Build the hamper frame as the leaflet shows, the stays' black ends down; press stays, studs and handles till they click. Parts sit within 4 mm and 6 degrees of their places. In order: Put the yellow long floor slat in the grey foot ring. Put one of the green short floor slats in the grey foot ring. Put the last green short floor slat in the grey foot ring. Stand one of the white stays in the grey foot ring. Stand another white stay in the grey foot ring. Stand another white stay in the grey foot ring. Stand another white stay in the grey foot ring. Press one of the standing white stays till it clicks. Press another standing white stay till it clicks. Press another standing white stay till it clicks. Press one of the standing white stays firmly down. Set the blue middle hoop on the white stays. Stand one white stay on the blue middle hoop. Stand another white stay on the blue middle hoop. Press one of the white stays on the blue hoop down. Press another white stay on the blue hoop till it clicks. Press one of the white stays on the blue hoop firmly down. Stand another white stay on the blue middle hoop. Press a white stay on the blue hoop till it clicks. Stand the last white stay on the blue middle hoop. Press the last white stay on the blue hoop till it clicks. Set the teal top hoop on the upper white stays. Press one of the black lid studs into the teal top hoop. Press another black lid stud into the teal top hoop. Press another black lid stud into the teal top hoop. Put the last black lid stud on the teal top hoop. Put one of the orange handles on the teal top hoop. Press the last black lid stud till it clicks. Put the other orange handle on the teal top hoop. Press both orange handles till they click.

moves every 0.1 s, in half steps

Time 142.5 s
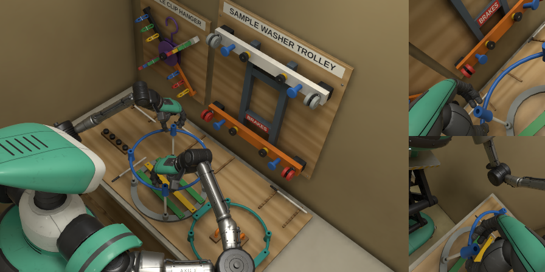C548 R486794463500600500413500549035t515521624i524572625m507572625r490540565l478540558e532758375 L492794528502600500414502449035t515478625i524428625m507428625r490459564l478460558e398792511

R500490500l501500501 L500492500r500500502l501500501
R500476500r500500501e502484499 L499482498
R507464499500504500500 L499474498l501500501
R522460496500512500500l500499501 L498470501r500501501
R549468492498524501500 L494466512496496498500
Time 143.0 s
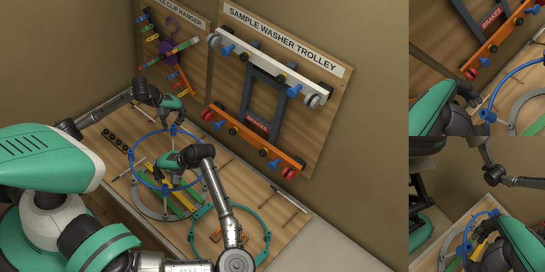C548 R489786462500600500416500554036t515521624i524572625m507572625r490540566l479539559e532755374 L492788528503600500414502448035t515478625i524429625m507428625r490459566l479461559e400790512

R584484485498540501500 L486466531488492497500
R606504480498552501500 L480472549478488494500
R612522478500556503500 L477486561470484491500
R609536480501554502500 L479510560467480490500
R606548483504552499500e486504440 L483536549465478492500
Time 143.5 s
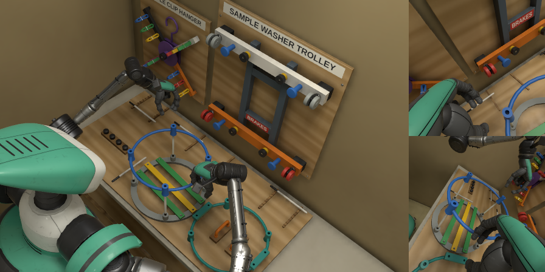C548 R518791458498600500451499587036t515521624i524572625m507572625r490540566l478539560e530756357 L487786541511596476423493437035t515478625i524429625m507428625r490460566l479461559e399788513

R602556484506552498500 L493558533468480492500
R600560485506550498500 L504574518473484495500
R600564488506548498500 L511584504480486498500
R598566492509546498500 L518586496486488498500
R596568496510546497500 L525584493493492501500
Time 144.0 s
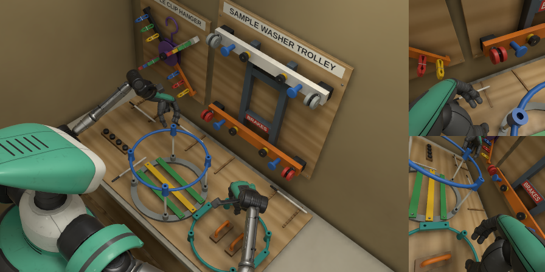C548 R545808455500600507495493600036t515521624i524572625m507572625r490540566l478539560e527759347 L490807543519589459431482430035t515478625i524429625m507428625r490460566l479461559e397796509

R594570500513546497500 L529580492497496502500
R593570506514544499500 L534578491501498504500
R594568510514544499500 L539576495508498507500
R596564519517542499500 L545572503513500510500
R596560529518542501500e511524547 L554564514519504511500
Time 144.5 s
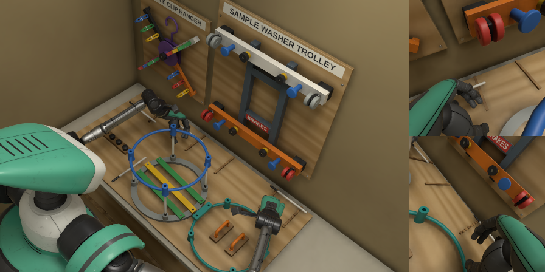C548 R572826458505598520536480591036t515521624i524572625m507572625r490540566l478539560e527764350 L500828543513592464433481428035t515478625i524429625m507428625r490460566l479461559e403799504

R596552539520540502500e511524560 L559546530524506511500
R597538549522536503500 L559526546531508514500
R593526560522532503500 L550508557533508512500
R588508573524528504500 L538494562529506511500
R570504570519522505500 L524494550522506508500
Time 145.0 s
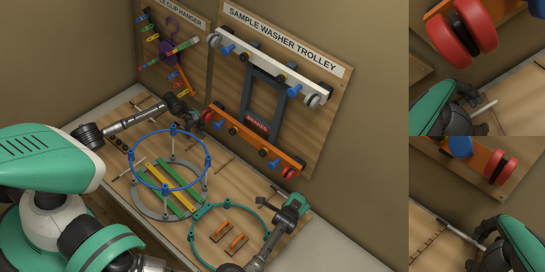C548 R597833473507593537562467571036t515521624i524572625m507572625r490540566l478539560e529773371 L513832557500599488429491430035t515478625i524429625m507428625r490460566l479461559e420786503

R540512555512512503500 L511508527514504504500
R517514535 L503512510
R505506516 L500504503
R499502506502502499500
hold
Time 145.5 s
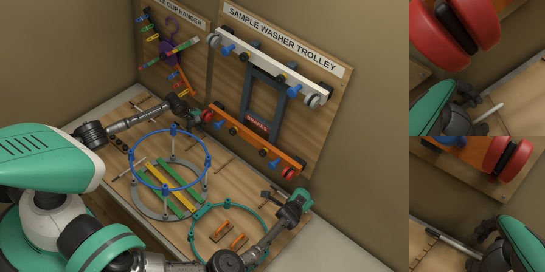C548 R601836479508591540566465567036t515521624i524572625m507572625r490540566l478539560e527778383 L513834560498600492429493430035t515478625i524429625m507428625r490460566l479461559e424782502

L500500500
hold
hold
R500498500 L500498500
Rt500503500i500497500m500497500 Lt500496500i500503500m500503500
Rt500505500i500495500m500495500 Lt500494500i500505500m500505500
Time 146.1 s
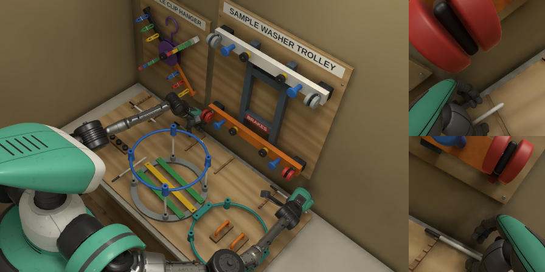C548 R601836479508591540565465567034t515522624i524571625m507571625r490540566l478539560e527778383 L513834560498600492429493430034t515478625i524429625m507429625r490460566l479461559e424782502

Ri500495500m500495500 Lt500494500m500505500
Rt500504500i500494500m500495500 Lt500495500i500505500m500506500
Rt500504500m500495500 Lt500498500i499501500m500501500
Rt500504500i500497500 Lt500491497i499504499m499504498r500500499l500500499
Rt500502500i500498500 Lt500498500i500501500m500501500r501500500l500501500
